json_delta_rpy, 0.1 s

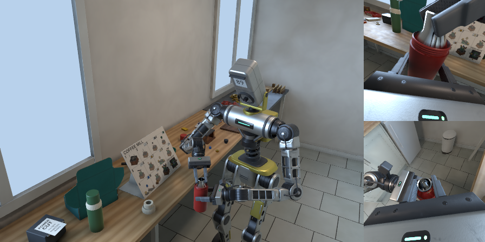R 466 4 218, 51 63 -58, 77 -63 0, 35. L 464 -4 131, 46 -87 -21, -88 -47 0, 69. Base. Camera 1363 741 1010, -66 -65 -38, -70 71 1

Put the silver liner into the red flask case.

{"right": {"grip": 0.25}, "left": {"grip": 0.53}, "base": {"forward": 15.2, "left": 0.4, "turn_left": 1.7}}
